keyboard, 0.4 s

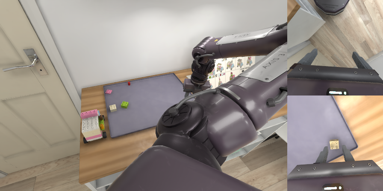R 246 488 481, 0 100 0, 99 0 -16, 44. L -443 405 40, 0 100 0, -45 0 -89, 110. Base. Head -63 43. Camera 545, 0 69 73, 100 0 0

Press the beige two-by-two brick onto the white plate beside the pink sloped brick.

R> a2 f26 w2
